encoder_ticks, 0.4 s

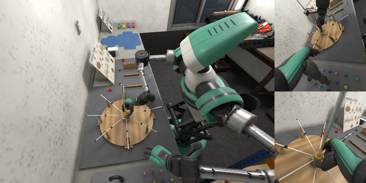R joints 101 17 -98 109 47 -102 153, 514 19 99, 34 25 -91, 59 -81 0, 20, tips 15 22 124, 15 72 125, 7 43 71, -10 40 62, -22 40 57. L joints 66 113 -52 124 130 -58 -49, 379 350 176, 0 1 -100, -57 82 1, 96, tips 15 12 123, 21 -106 124, 4 -106 125, -12 -107 122, -28 -104 102. Torso joints 173. Base. Camera 494 516 826, -8 -68 -73, -99 14 -2
3199,2245,934,3292,2583,884,3785,20,15,22,124,15,72,125,7,43,71,-10,40,62,-22,40,57,2797,3334,1452,3459,3525,1384,1489,96,15,12,123,21,-106,124,4,-106,125,-12,-107,122,-28,-104,102,173,0,0,2048

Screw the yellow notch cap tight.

3243,2447,892,3401,2538,1258,3414,22,15,21,124,15,74,125,7,43,73,-10,40,64,-22,40,59,2798,3335,1453,3458,3527,1382,1488,96,15,12,123,21,-106,124,4,-106,125,-12,-107,122,-28,-104,102,173,0,0,2048
